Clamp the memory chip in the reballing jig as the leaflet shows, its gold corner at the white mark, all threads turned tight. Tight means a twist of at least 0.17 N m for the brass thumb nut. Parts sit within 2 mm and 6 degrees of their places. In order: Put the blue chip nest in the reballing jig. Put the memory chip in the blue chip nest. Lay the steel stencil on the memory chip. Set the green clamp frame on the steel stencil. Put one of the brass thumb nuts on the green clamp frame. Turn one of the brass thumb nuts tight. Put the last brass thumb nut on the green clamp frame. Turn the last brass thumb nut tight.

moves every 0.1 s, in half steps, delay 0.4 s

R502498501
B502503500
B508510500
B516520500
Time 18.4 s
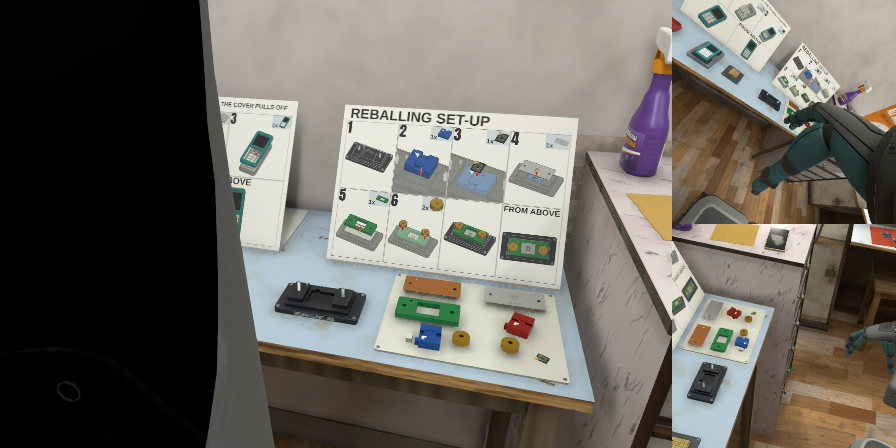C528 R444549330500600500552500585081t513490603i518589604m503590605e490491254

R502502505 B525529501
B531538501
B537544501
B540549500
B543552500
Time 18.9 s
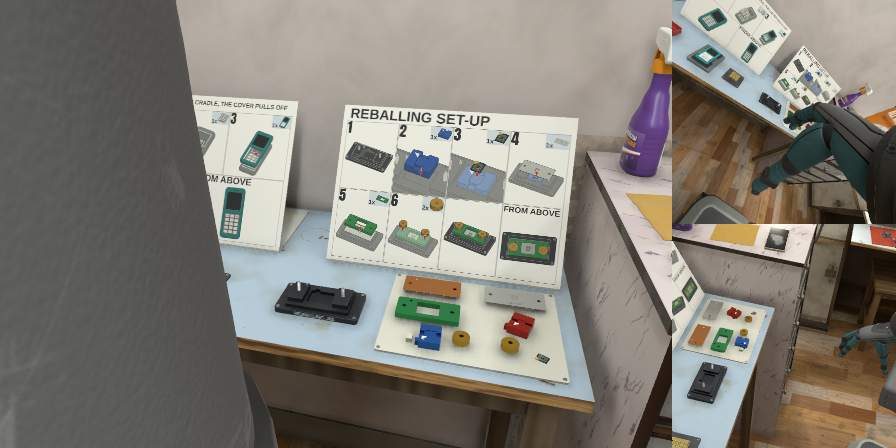C528 R442549334500600501552499585081t513490603i518589604m503590605e488491258

B543552501
B542550501
B538546501
B533541500
B527533500
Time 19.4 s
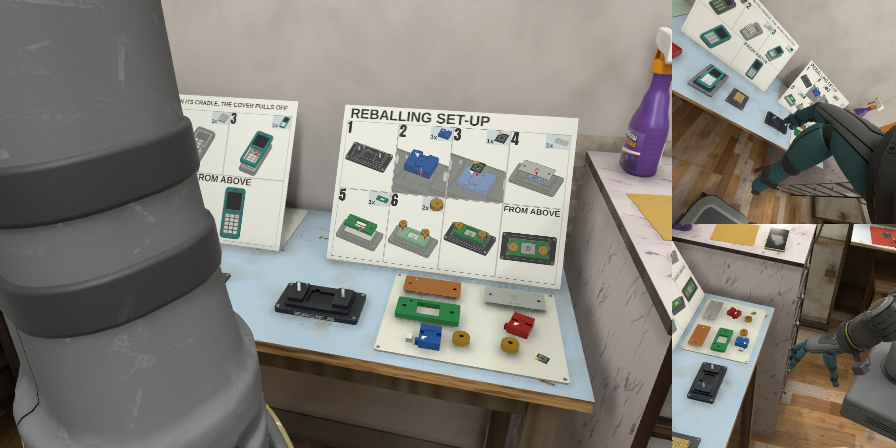C528 R431549366500600500552500585081t513490603i518589604m503590605e478491286

B520524500
B511514500
hold
hold
hold
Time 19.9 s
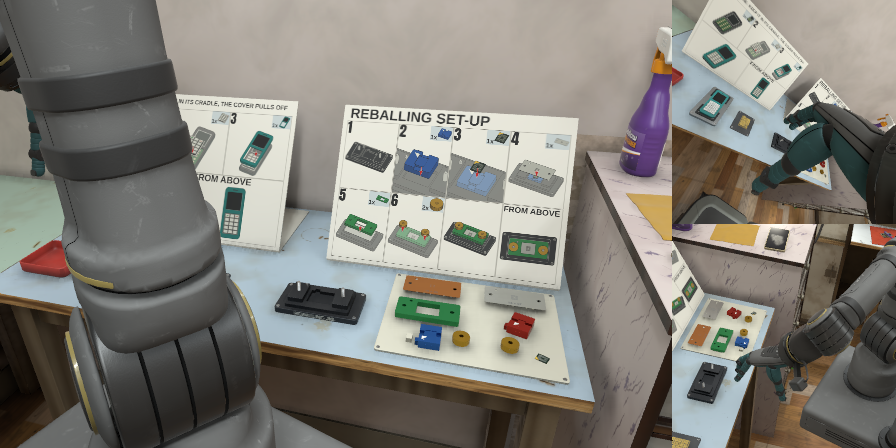C528 R422550390500600500552500586081t513490603i518589604m503590605e469491313

hold
hold
hold
hold
R502502501
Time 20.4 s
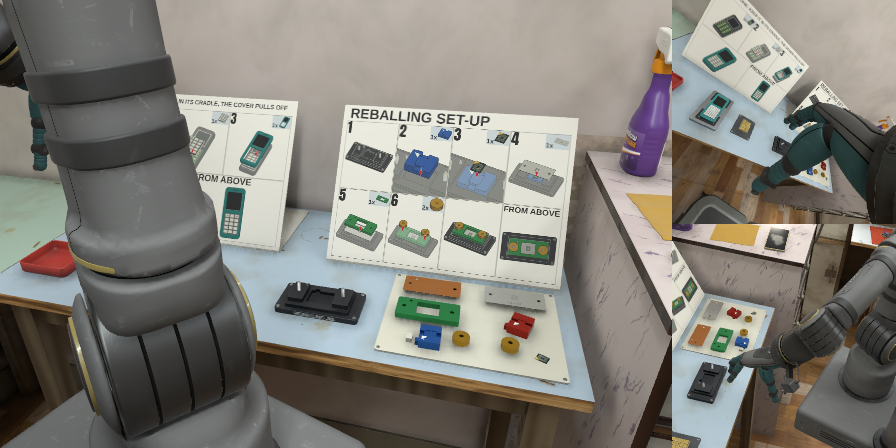C528 R421549394500600500552500586081t513490603i518589604m503590605e467491318

R502512501e500514500
R502528501e500530500
R504546500e500546500
R504562500e500554500
R504566500e500556500
R502564501e499556502
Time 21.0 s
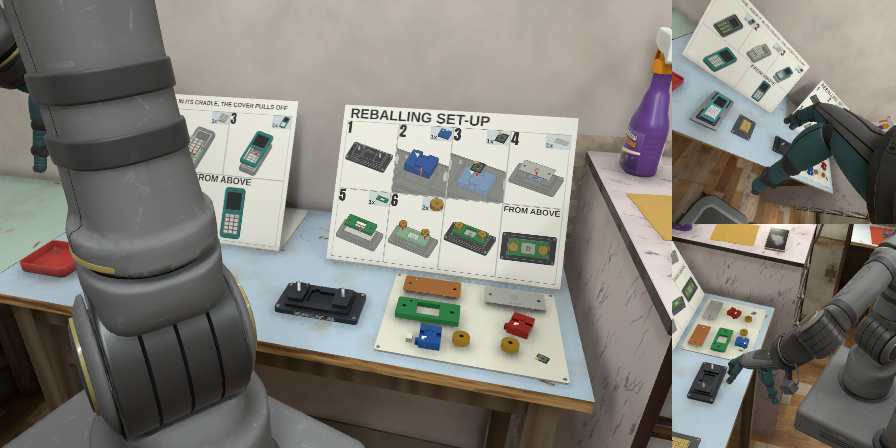C528 R421550394500600500552500586081t513490603i518589604m503590605e467491318

R502558501e499556502
R502556501e500556500
R503554499e500556500
R503552499e500556500
R503552499e500556500
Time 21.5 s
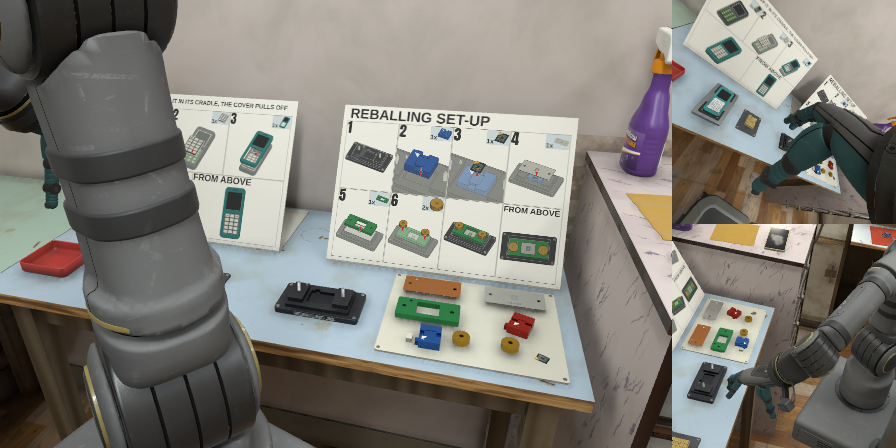C528 R421561394500600500552500586081t513490603i518589604m503590605e467501318

R502546501e501556498
R504534502e501550498
hold
hold
hold
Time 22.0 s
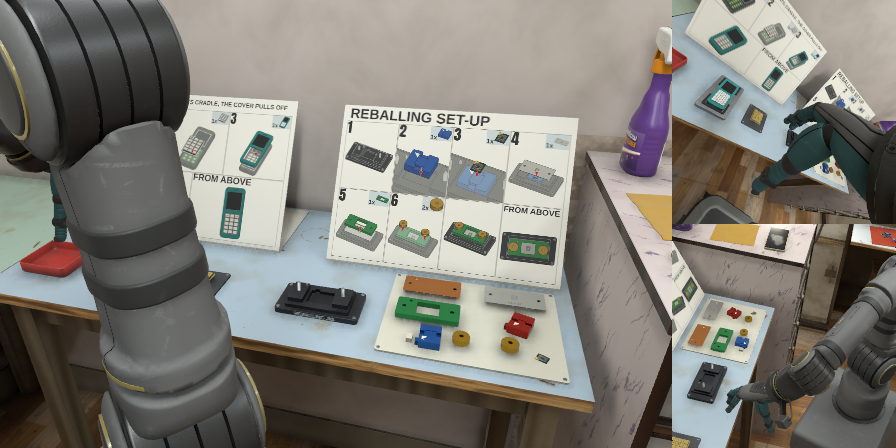C528 R421574394500600500552500586081t513490603i518589604m503590605e467512318

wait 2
Ri499500500m500489500
Ri497500500m500467492
Ri496500500m501452473
Ri496500500m502460461
Rm502479465
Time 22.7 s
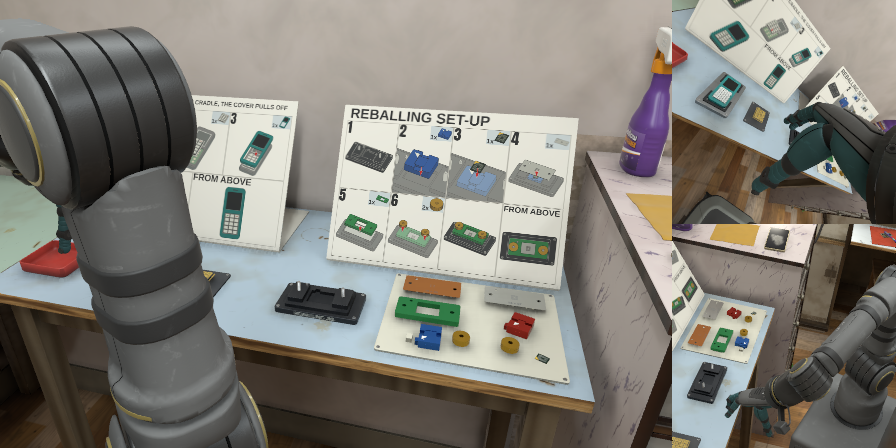C528 R421577394500600500552500586081t513490603i518589604m503589605e467519318

Rm501494481
hold
Rm500499498
hold
R506502501498500499500
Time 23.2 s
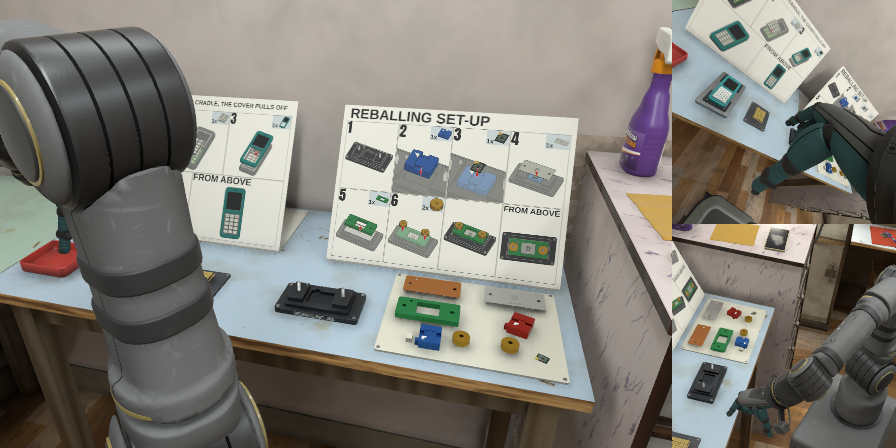C528 R421577394500600500552500586061t513490603i513588604m505537566e467519318

R512504504493498496500
R520508508488494494500
R531512514480492490500
R543518518475488487500
R552522521467484485500
R563524522460480486500
R572526522453474487500
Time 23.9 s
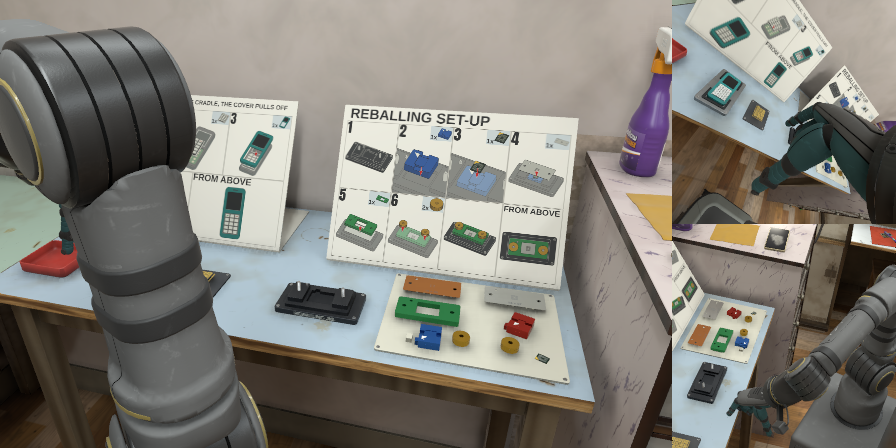C528 R422578394502600497551501586060t513489603i513588604m505536563e467519318

R583526523448470491500
R590528522444466495500
R599526522443462502500e511508548
R606526521442456508500e520510553
R613524521443452518500
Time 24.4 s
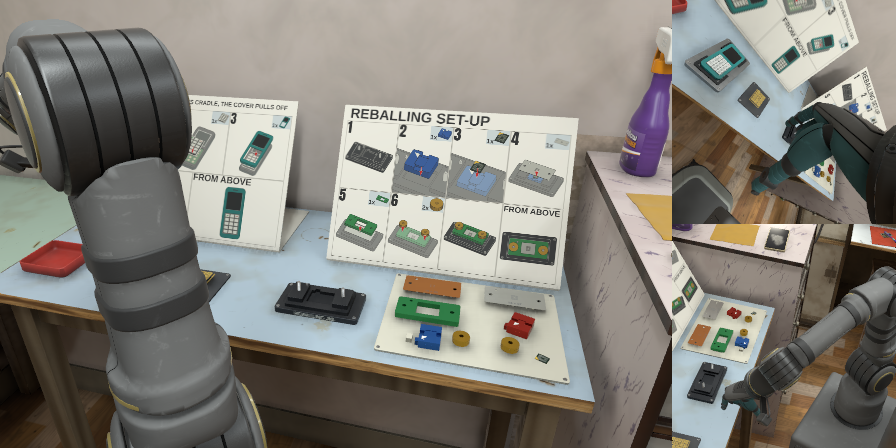C528 R433582398513596475542517589060t513489603i513588604m505536563e466519323

R619524519447448529500
R624522517452444536500
R630522514459442544500e549518548
R634522511469440551500e558520544
R637522506479438557500e568522538
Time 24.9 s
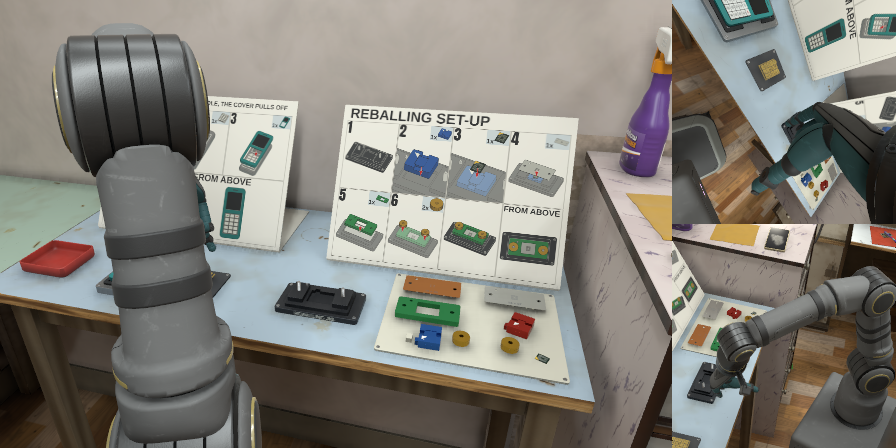C528 R450586401523582447521549585060t513489603i513588604m505536563e468521333

R638522504492438559500
R638520500503440560500
R637520497514444559500
R633520492525446556500
R629520491534450552500
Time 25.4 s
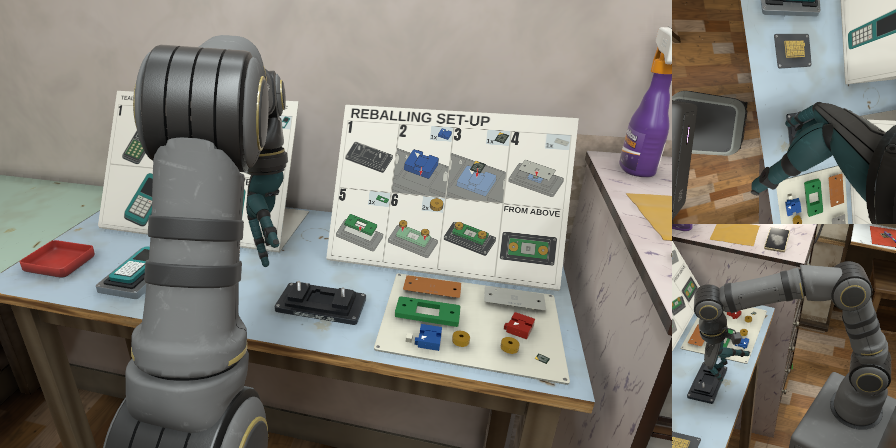C528 R475591403526570434474571565060t513489603i513588604m505536563e477524343

R622520487539454545500
R615518483545460539500
R604516482546464533500
R595512482547470527500
R584510481543474520500
